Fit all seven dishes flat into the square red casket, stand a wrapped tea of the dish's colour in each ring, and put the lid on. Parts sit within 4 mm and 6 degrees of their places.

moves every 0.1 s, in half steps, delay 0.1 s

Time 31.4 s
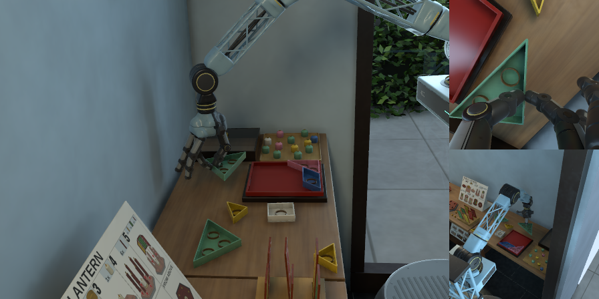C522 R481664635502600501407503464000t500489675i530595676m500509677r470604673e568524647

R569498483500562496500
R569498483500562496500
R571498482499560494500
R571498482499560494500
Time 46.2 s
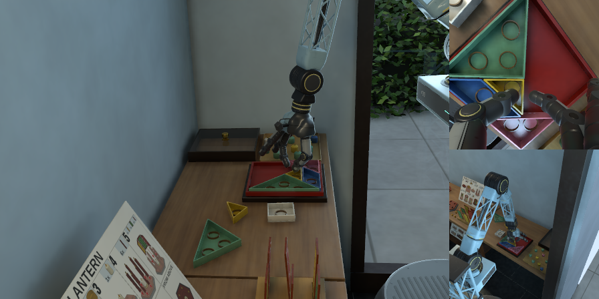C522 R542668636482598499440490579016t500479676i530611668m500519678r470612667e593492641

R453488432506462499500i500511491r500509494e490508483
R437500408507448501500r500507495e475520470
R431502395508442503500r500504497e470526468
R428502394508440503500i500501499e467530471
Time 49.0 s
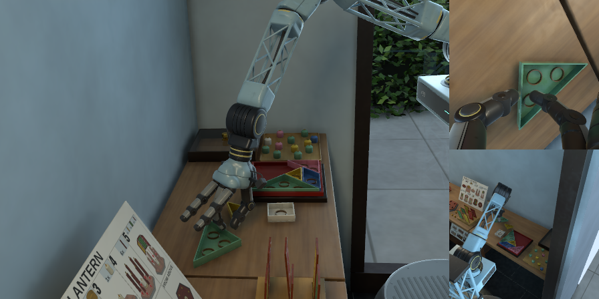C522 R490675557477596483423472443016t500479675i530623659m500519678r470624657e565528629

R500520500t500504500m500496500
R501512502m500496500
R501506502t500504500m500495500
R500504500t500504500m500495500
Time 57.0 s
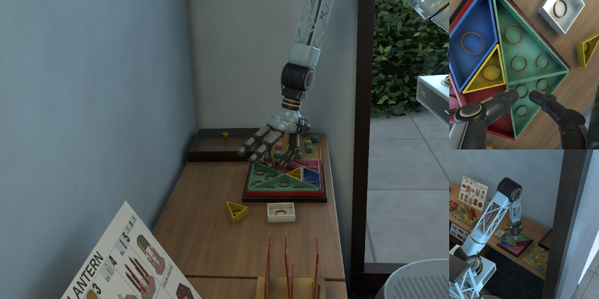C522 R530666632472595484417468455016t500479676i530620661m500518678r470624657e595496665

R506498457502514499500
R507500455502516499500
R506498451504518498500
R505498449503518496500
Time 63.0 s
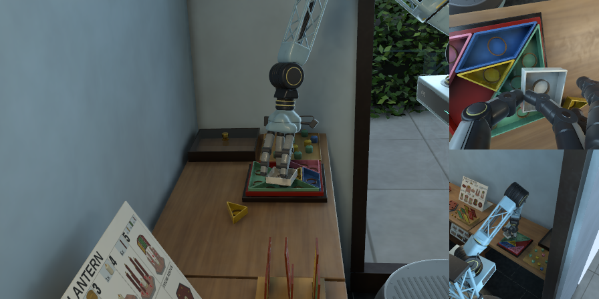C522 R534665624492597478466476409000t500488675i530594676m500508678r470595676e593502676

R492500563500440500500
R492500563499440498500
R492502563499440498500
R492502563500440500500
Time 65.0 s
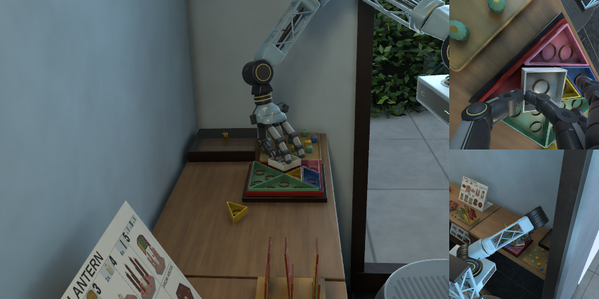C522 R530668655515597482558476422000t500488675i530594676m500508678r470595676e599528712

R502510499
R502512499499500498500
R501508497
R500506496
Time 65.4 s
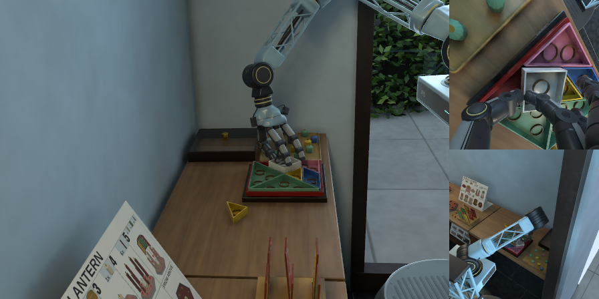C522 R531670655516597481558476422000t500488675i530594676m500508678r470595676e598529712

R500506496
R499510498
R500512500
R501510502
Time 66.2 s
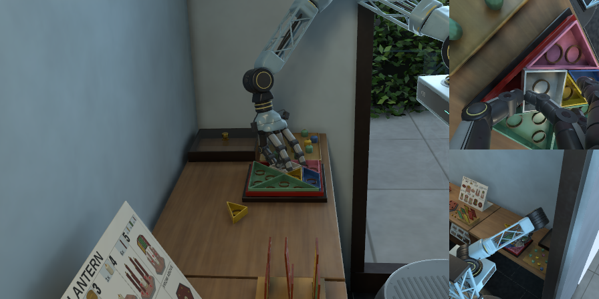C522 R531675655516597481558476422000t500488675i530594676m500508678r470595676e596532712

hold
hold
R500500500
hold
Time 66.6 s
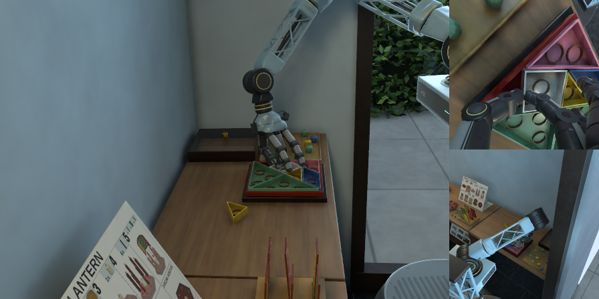C522 R531675654516597481558476422000t500488675i530594676m500508678r470595676e596532712

hold
hold
hold
hold
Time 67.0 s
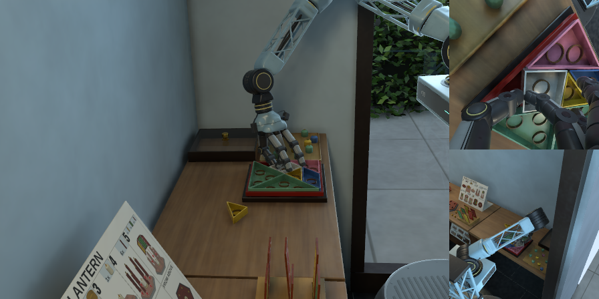C522 R531675654516597481558476422000t500488675i530594676m500508678r470595676e596532712

Rt500513494m500479489
R500498500t500503499m500495498
Rt500499500m500501500
hold
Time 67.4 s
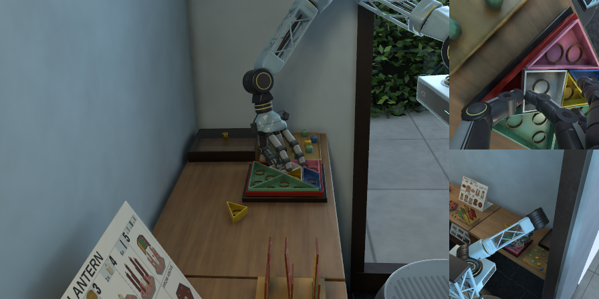C522 R531675655516597481558476422000t500487675i530594676m500509678r470595676e596532712

Rt500499500
R500496500m500500499
R500486500t500496499i500504498m500503499r500504498
R500476500t500491500i500513493m500509499r500514493
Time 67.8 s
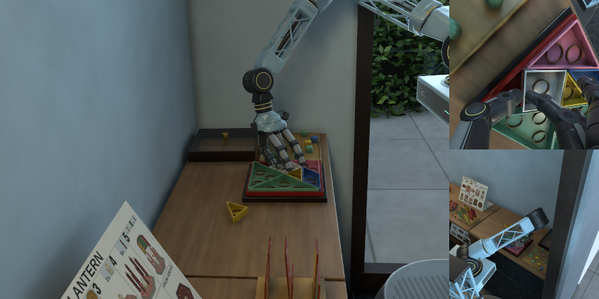C522 R531674655516597481558475422002t500486676i530594676m500511678r470596676e596532712

R500466500t500491500i500517491r500517491
R499462498500502500500t500495501i500520488m500505501r500516490
R497474493500508500500t500500501r500514490
R492490482500516500500t500501500i500510493r500512491
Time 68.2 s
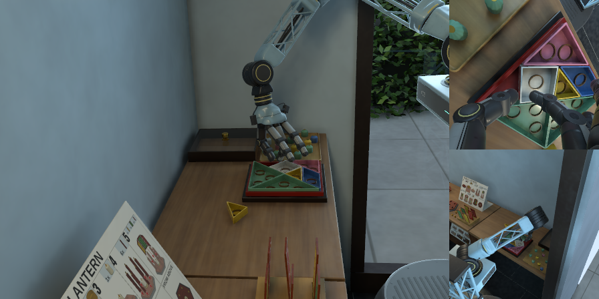C522 R531667654515597481556476421018t500478676i530616663m500519678r470616664e598527711

R479500465500530500500i500508494
R470500450500544500500r500503497
R463500440501554502500r500503497
R461500435501558502500i500501499
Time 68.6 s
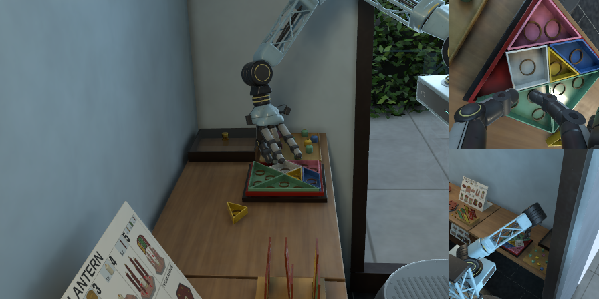C522 R526667646510597478536476410016t500479676i530624658m500519678r470622660e596525707

R460498433501560502500r500504496
R459498431501562502500
R459498431501562502500r500504496e467470420
R461500430501562502500r500505496e468470413
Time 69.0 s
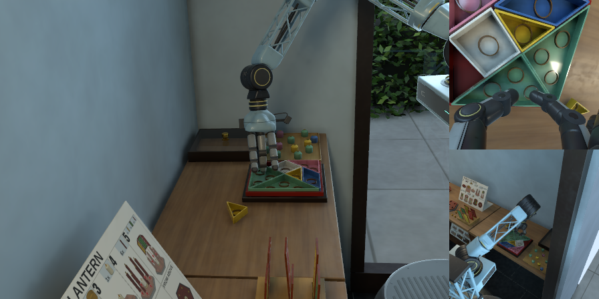C522 R517667632500597477495477403016t500479676i530625657m500519678r470621660e589519693

R459500431503560501500
R459498431503560501500r500503497
R460498433503558501500
R463498436501556502500r500499500
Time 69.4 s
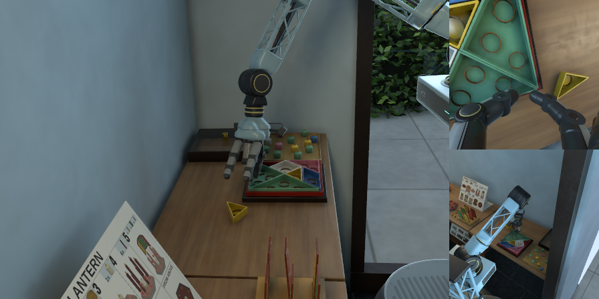C522 R508667616489598481450478417016t500479676i530625657m500519678r470625656e581512668

R464498437501554502500
R462498438503554501500
R463500440503554501500r500501500e484494390
R463500440503552501500r500500501e487498391
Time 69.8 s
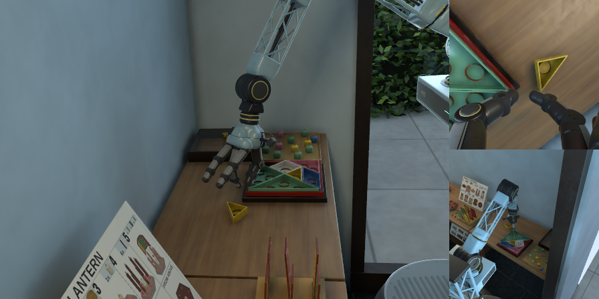C522 R501667605484598486424478438016t500479676i530625657m500519678r470624657e578510651

R466500441502552499500r500500501
R465502439502552499500
R467508445503548501500
R474512459503534501500r500501499
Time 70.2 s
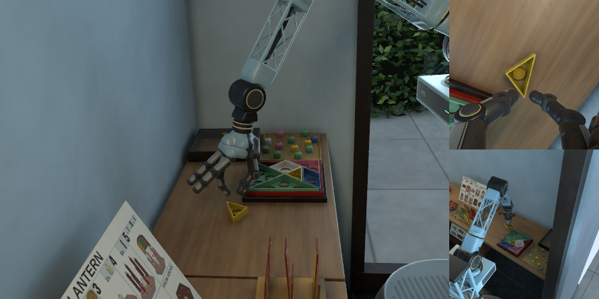C522 R493668591480598494406479474016t500479676i530625657m500519678r470623658e575511624

R486512475503520501500
R496508491501510502500
hold
R500500500
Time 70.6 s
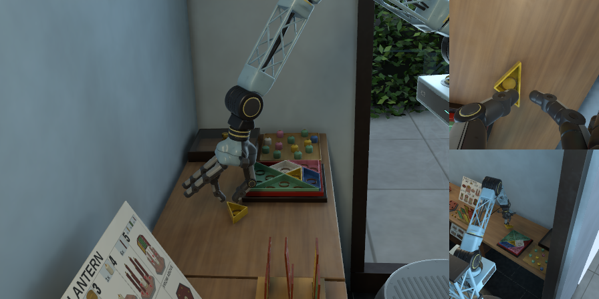C522 R491670588479598497404479484016t500479676i530625657m500519678r470623658e575513617

hold
R500502500
R500504500
R501512502
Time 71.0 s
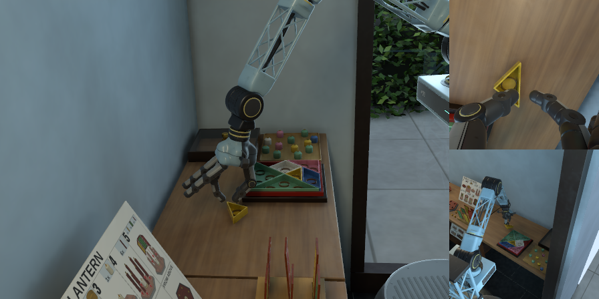C522 R491670588479598497404479484016t500479676i530625657m500519678r470623658e575513617

R501522502
R503530501
R502532499
R502530499t500502500m500497499
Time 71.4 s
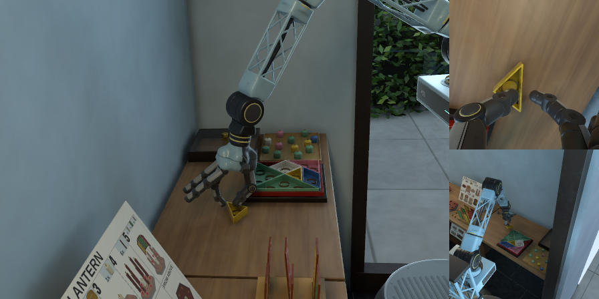C522 R492675588479598497404479484016t500479676i530625657m500519678r470623658e573516616

R500520500t500504500m500494499
R501512502t500504500m500494500
R501506502t500504500
R501504502t500504500m500495500
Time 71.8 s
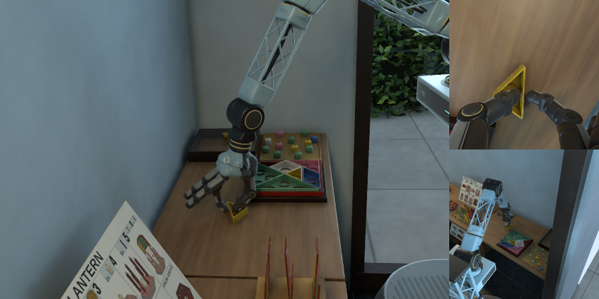C522 R492678588479598497404479484008t500482676i530625657m500514678r470623658e572519615

Rt500504500m500495500
Rt500504500m500495500
Rt500504500m500499500
Rt500503499i500499501m500493497r500501499
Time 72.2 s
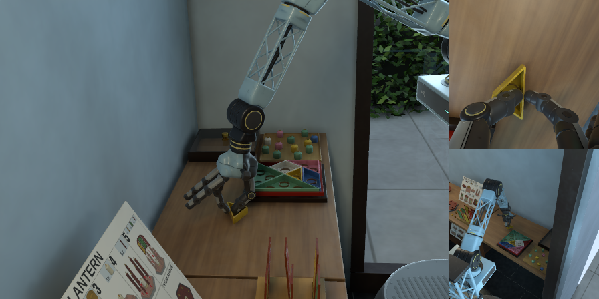C522 R492679588479598497404479484001t500486676i530625657m500510679r470623658e571519615

Rt500509496i500495505m500483492r500498502
Rt500515492i500493506m500475486r500494505
Rt500515492i500492507m500475486r500491507
Rt500516493i500491507m500475487r500491507
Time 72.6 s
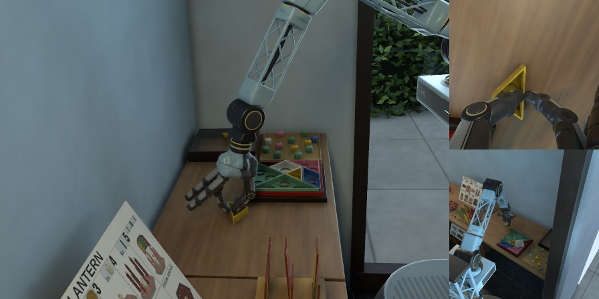C522 R492679588479598497404479484000t500488675i530617664m500508677r470616665e571519615

R500496500i500493505r500494504
R500484500i500494504r500497502
R502466504i500496503
R505442511499508498500i500495503
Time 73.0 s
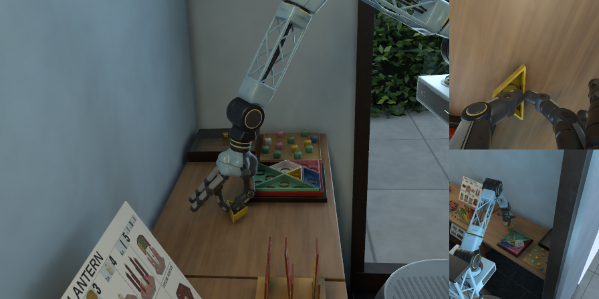C522 R492677588479598497404479484000t500488675i530609669m500508678r470606672e572518615

R512430525499518498500
R521442545502534499500i500499501
R531464563502546499500i500498501
R537484573499554498500
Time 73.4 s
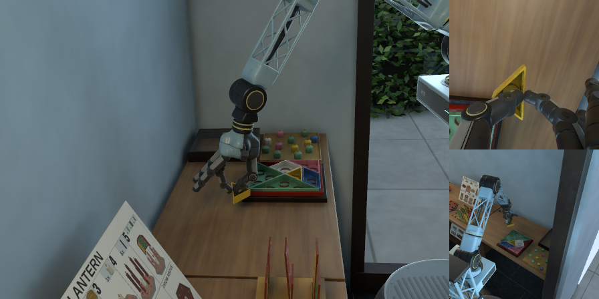C522 R496665597479598501402479505000t500488675i530606671m500508678r470606672e580507615

R539494583499560498500i500499500r500502499
R541500587502562499500i500498501
R541500582502562499500i500497502
R540500581502560499500
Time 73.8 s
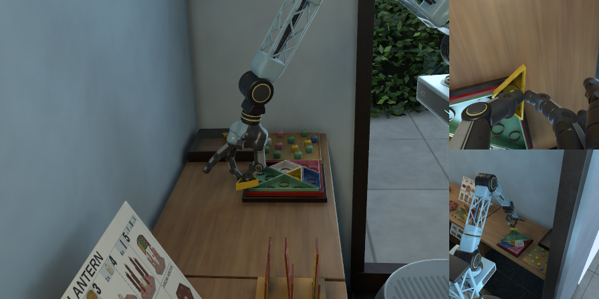C522 R504664614482598509413480546000t500488675i530603673m500508678r470607671e584503612

R540500585501560497500
R540500585501560497500i500500499
R540498585500562500500
R540500585500562500500i500500499e503498505
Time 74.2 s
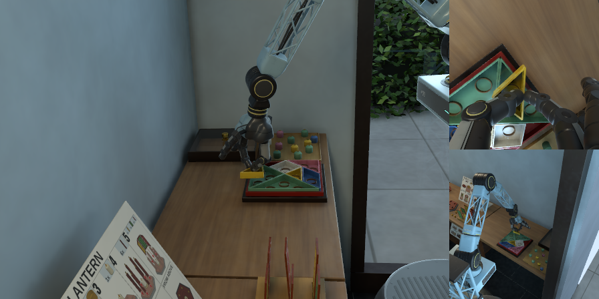C522 R511664630487598515436481575000t500488675i530600674m500508678r470608671e585502611

R539500583502560499500i500496502e498502510
R539500583501560497500i500494503e495504509
R540498585501560497500
R539498583500558500500
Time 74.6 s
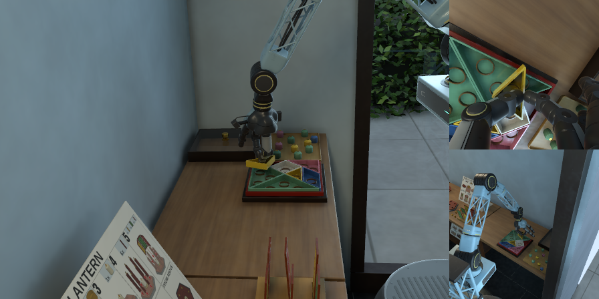C522 R519664647495598518475481595000t500488675i530597676m500508678r470608671e585502613

R536500576500554500500
R528504560500544500500
R520508542502530499500
R510512522502514499500
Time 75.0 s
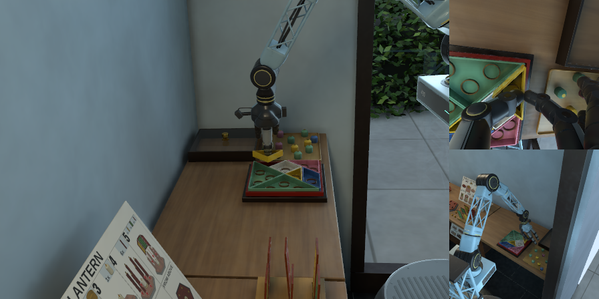C522 R526665662502598519511481598000t500488675i530595676m500508678r470608671e583503616

R503512507
R501508502500500500500
R500502500
hold
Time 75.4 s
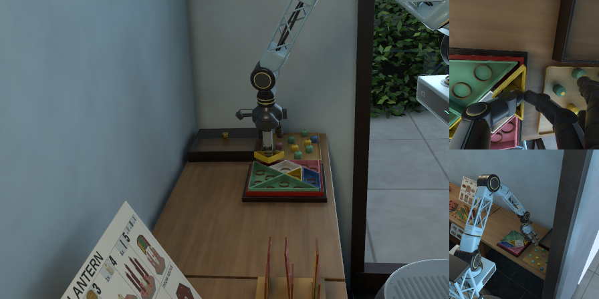C522 R526667663502598519513481597000t500488675i530595676m500508678r470608671e582504617

hold
hold
R499502498498500501500
R501504497
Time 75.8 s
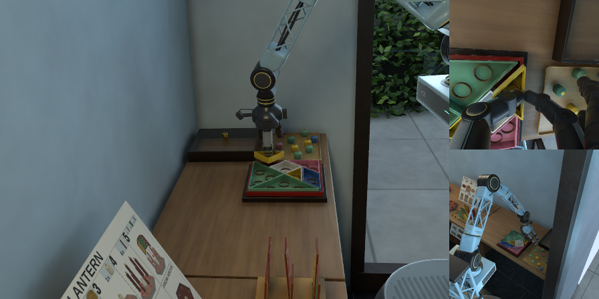C522 R526667663502598519513481597000t500488675i530595676m500508678r470608671e582504617

R501504497496502500500
R501504497496502500500
R500506500
R500510500498500501500
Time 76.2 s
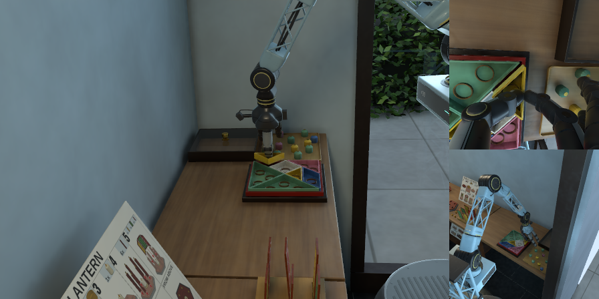C522 R526668663502599516514484598000t500488675i530595676m500508678r470608671e582504619

R500510496
R500508496
R502508495
R501508497
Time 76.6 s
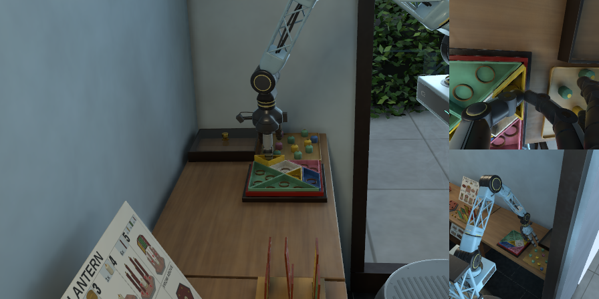C522 R527670662502599516514484598000t500488675i530595676m500508678r470608671e581506619

R500510500
R500512500
R501512502
R501510502
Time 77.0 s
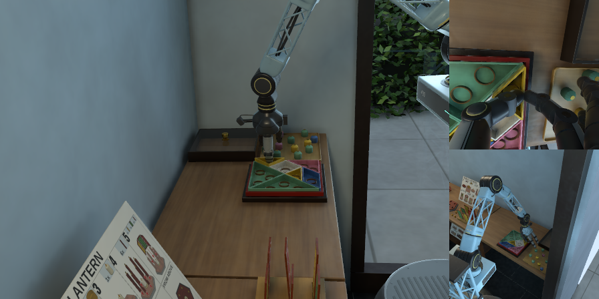C522 R527672662502599516514484598000t500488675i530595676m500508678r470608671e580507619

R501506502
R500506500
hold
R500500500
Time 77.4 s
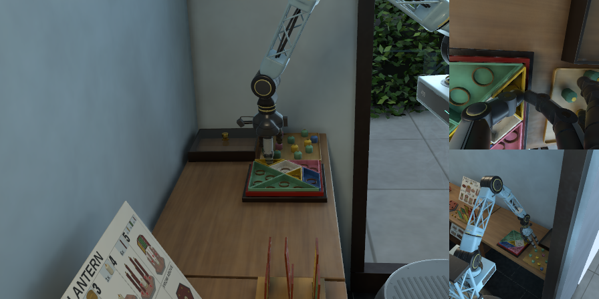C522 R527673662502599516514484598000t500488675i530595676m500508678r470608671e579508620

hold
hold
hold
hold
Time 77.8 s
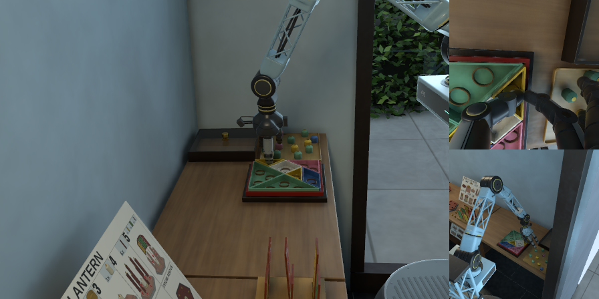C522 R527673662502599516514484598000t500488675i530595676m500508678r470608671e579508620

hold
R500498500t500514494m500479490
Rt500506497m500491496
Rt500499500m500499500
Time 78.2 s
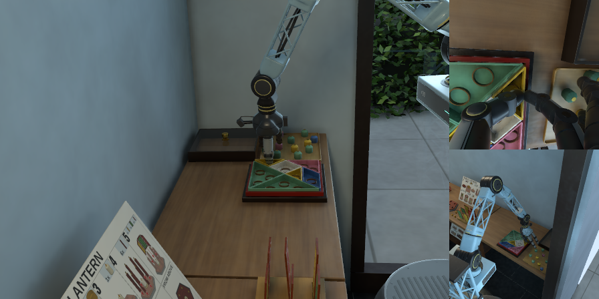C522 R527673662502599516514484598000t500488675i530595676m500508678r470608671e579508620

Rm500501500
hold
R500496500t500500499m500501499
R500486500t500498499m500502499
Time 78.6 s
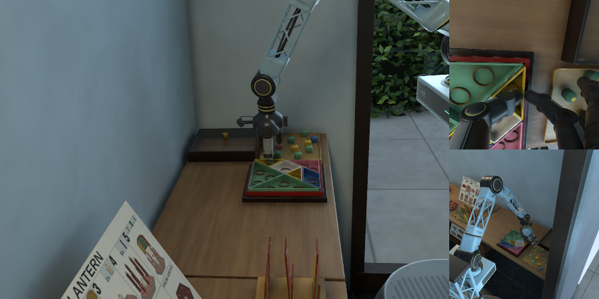C522 R527673662502599516514484598001t500486676i530595676m500510678r470608671e579508620

R500470500t500494500i500507497m500507500r500504497
R500446500498498501500t500493500i500517491m500508500r500509494
R501430502496494502500t500496501i500522486r500509493
R502436504491486500500i500518487m500503500r500510492
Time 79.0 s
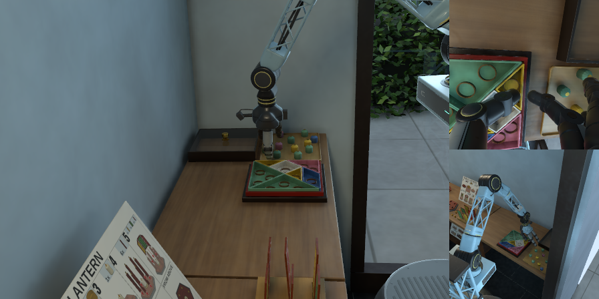C522 R526665662501599515513485598013t500480675i530607671m500517678r470613667e582504620

R501454502487480500500i500512491r500509492
R499478503487480500500i500508494r500507494
R501492502488486499500
R500500500493492499500i500502498r500502498
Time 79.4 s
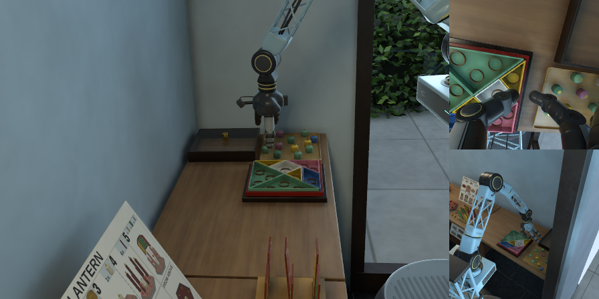C522 R527657662500600507500493600015t500480676i530623658m500518678r470623658e589495630

Rr500501499
Ri500502498r500501499
Ri500503497
hold
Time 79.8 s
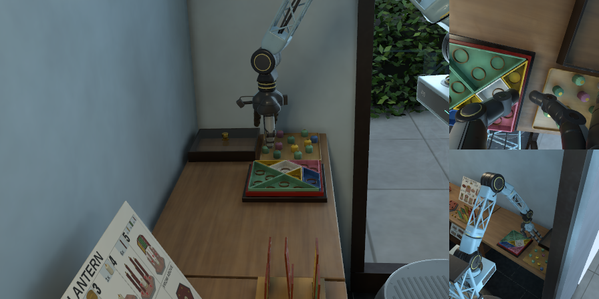C522 R527657662500600505498495600015t500480676i530622659m500518678r470624657e589495631

hold
hold
hold
hold
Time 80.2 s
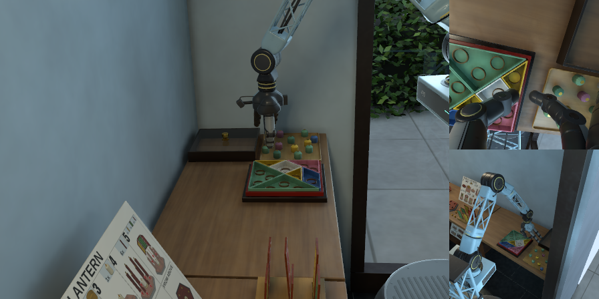C522 R527657662500600505498495600015t500480676i530622659m500518678r470624657e589495631

Rt500496502m500504502
Rt500479506m500521506
Rt500458507m500541506
Rt500442501m500559500
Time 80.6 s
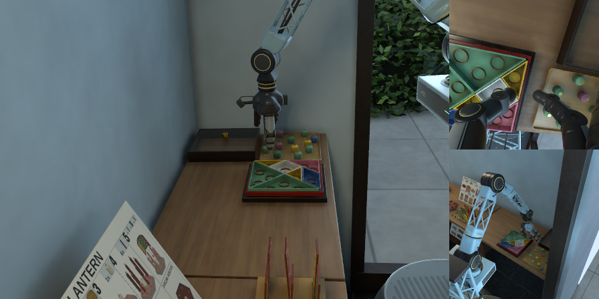C522 R527657662500600505498495600039t500469680i530622659m500531682r470624657e589495631

Rt500446494m500547495
Rt500465492m500532493
Rt500482494
Rt500492497
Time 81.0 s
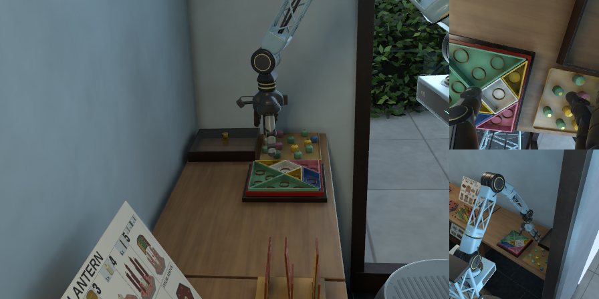C522 R527657662500600505498495600151t500413678i530622659m500587679r470624657e589495631

hold
R502494499
R502482499
R500474500t500503500i500502498m500496500
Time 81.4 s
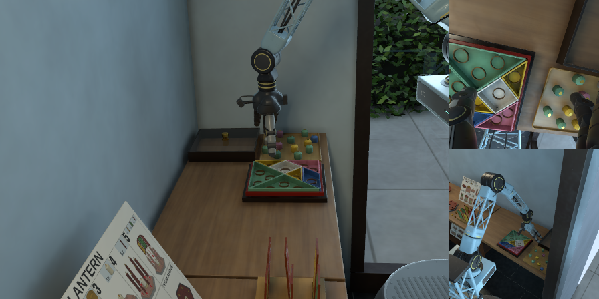C522 R527656662500600505498495600152t500407676i530622659m500590678r470624657e590495631

R500476500t500507500m500493500
R500486504t500510500m500490500
R503494512500498500500t500510500i500503497m500490500
R509498520500494500500t500510500m500490500
